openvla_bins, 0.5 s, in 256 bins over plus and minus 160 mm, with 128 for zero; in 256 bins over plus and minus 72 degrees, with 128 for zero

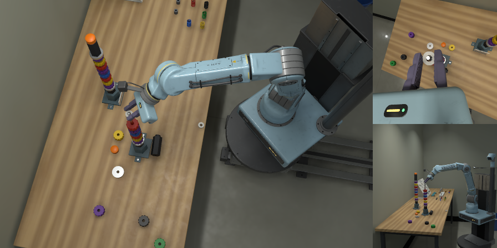R -179 -45 1214, -72 45 54, -30 -89 34, 22. Base. Camera 2211, 1 -34 -94

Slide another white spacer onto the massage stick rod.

127 145 174 128 128 128 43 128 128 128
